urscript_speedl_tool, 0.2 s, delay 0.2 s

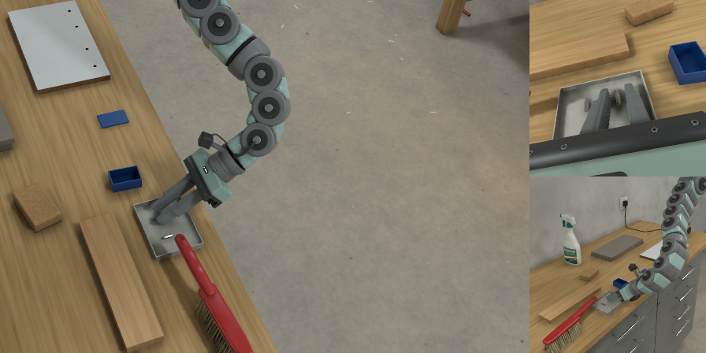R -76 1272 1012, -74 58 -33, -41 0 91, 24. Base. Camera 1294, 8 75 66, 99 -10 0

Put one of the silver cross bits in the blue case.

speedl(in_tool([0.000, -0.002, -0.003, -0.01, 0.01, 0.00]), a=5)
rq_move(255)
set_base([0.000, 0.000, 0.00])
